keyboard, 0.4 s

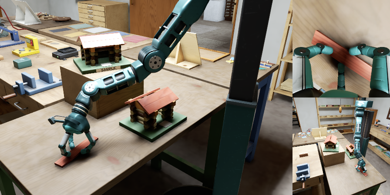R -269 639 827, -12 97 -21, 49 24 84, 44, tips 0 -31 140, 26 15 137, -26 15 137. Base. Camera 648, 0 44 90, 100 -1 0

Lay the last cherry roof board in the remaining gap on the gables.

> d1 r31 w1 x15
